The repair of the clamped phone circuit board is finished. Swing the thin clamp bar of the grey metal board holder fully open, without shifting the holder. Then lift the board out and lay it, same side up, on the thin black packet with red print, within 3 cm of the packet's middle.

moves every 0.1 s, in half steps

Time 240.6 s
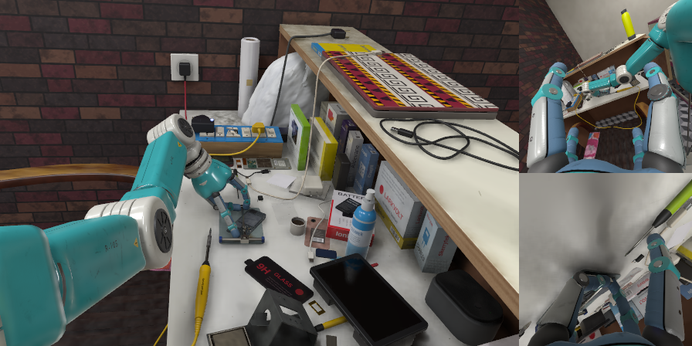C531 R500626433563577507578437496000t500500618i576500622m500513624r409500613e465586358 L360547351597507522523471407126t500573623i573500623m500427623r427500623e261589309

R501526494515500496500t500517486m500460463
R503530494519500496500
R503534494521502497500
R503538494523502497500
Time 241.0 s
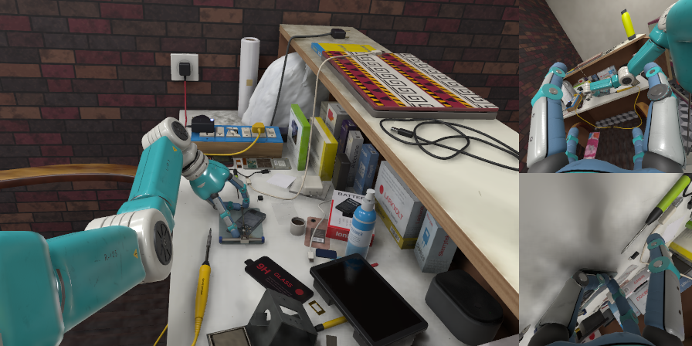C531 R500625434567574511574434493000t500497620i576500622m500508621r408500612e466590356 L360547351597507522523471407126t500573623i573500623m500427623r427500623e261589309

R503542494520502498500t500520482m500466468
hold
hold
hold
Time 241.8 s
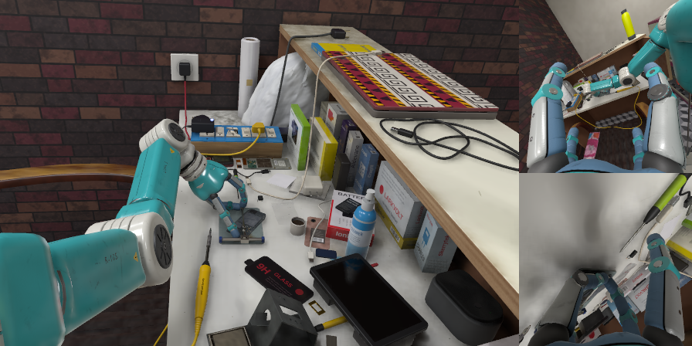C531 R500625434568572512573432493000t500496620i576500622m500507621r408500612e466591355 L360547351597507522523471407126t500573623i573500623m500427623r427500623e261589309

R500510498506500501500
R500504500504500500500
R500502500498500500500
R500500500494500499500
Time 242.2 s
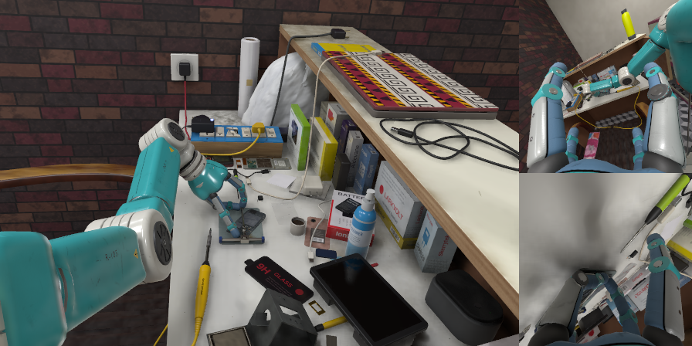C531 R500625434569572510572431494000t500496620i576500622m500507621r409500613e465589356 L360547351597507522523471407126t500573623i573500623m500427623r427500623e261589309

R500500502492500499500
R502500502490500499500
R502498502488502499500
R502498500488502501500
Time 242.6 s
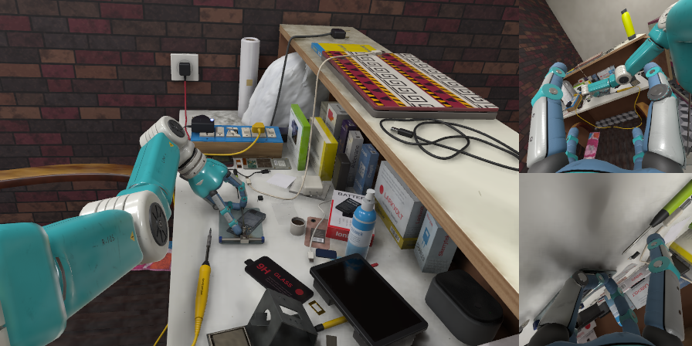C531 R500625434570571503572430500000t500497620i576500622m500507621r414500617e463584360 L360547351597507522523471407126t500573623i573500623m500427623r427500623e261589309

hold
hold
R500498498500500500500
hold
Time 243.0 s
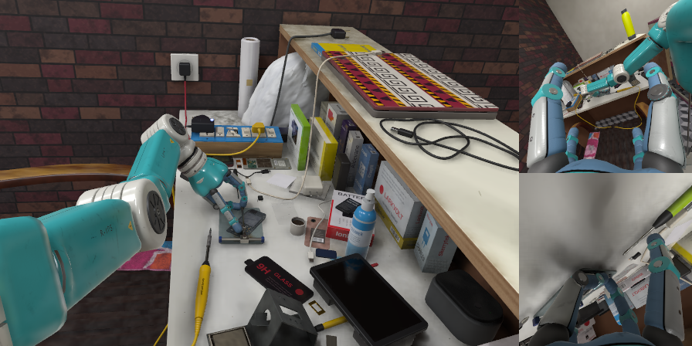C531 R500625434570572501572430502000t500497620i576500622m500507621r415500618e462581361 L360547352597507522523470407126t500573623i573500623m500427623r427500623e261589309

hold
R500500498504500500500
R500504498510498501500
R500508498512498501500
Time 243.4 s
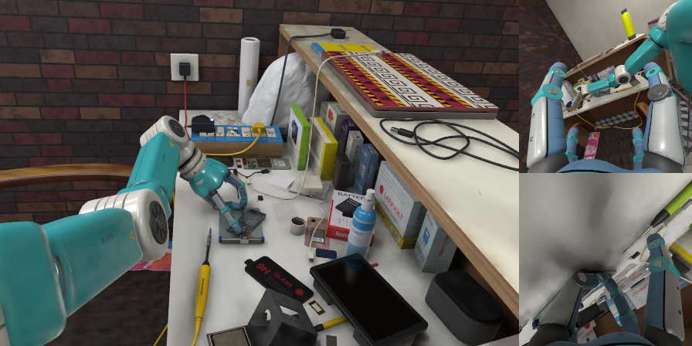C531 R500625434570572505572430499000t500496620i576500622m500507621r415500618e463584359 L360547351597507522523471407126t500573623i573500623m500427623r427500623e261589309

R500512498510500501500
R500518498510500499500
R502522498511500495500
R502524498509502491500
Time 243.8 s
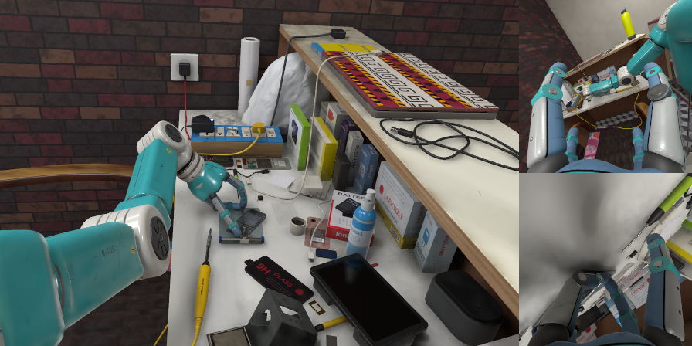C531 R500625434572568510569428496000t500496620i576500622m500507621r411500614e464589356 L360546351597507522523471407126t500573623i573500623m500427623r427500623e261589309

R502522498509504491500
R502522498509504491500
R502522496509504489500
R502522496512506487500
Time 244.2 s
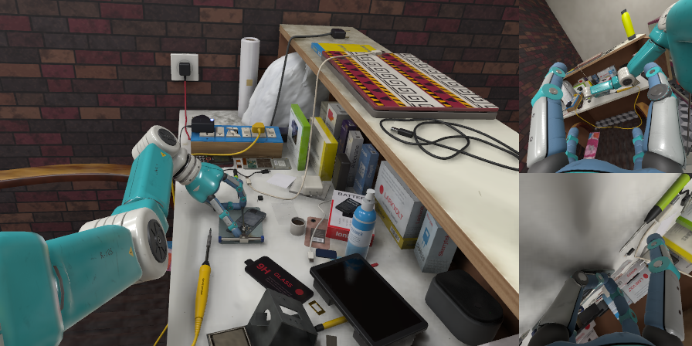C531 R500625434577563511564424494000t500496620i576500622m500506621r410500614e464590356 L360547351597507522523471407126t500573623i573500623m500427623r427500623e261589309

R502522496514506486500
R502522496514504486500
R502522496516506486500
R502522496516506484500
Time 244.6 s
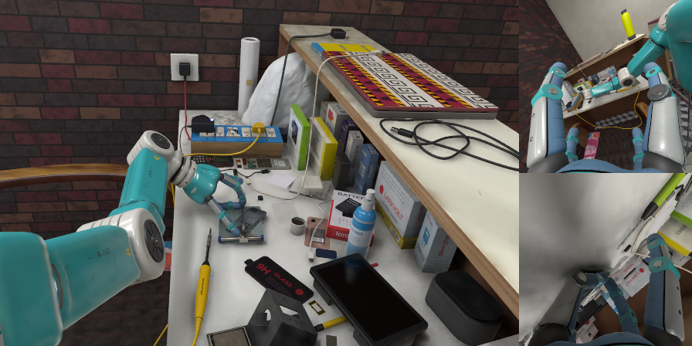C531 R500624433582557511558419491000t500496620i576500622m500506621r410500614e463590356 L360547351597507522523471407126t500573623i573500623m500427623r427500623e261589309

R500522498518506484500
R502522498518506486500
R502522496518506486500
R502522496520506484500
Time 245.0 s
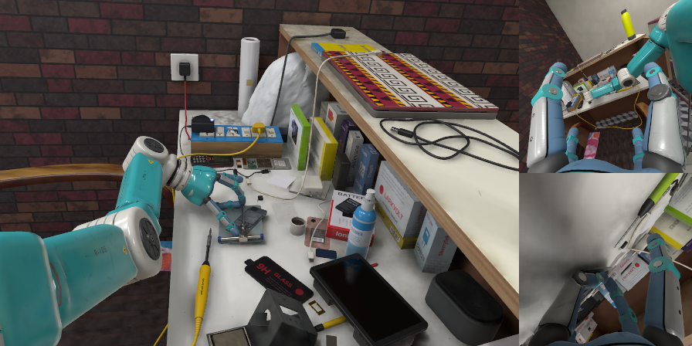C531 R500623433586550511551415488000t500496620i576500622m500506622r409500613e462590356 L360547351597507522523471407126t500573623i573500623m500427623r427500623e261589309

R502522496520506484500
R500522498520506484500
R500522498522506485500
hold
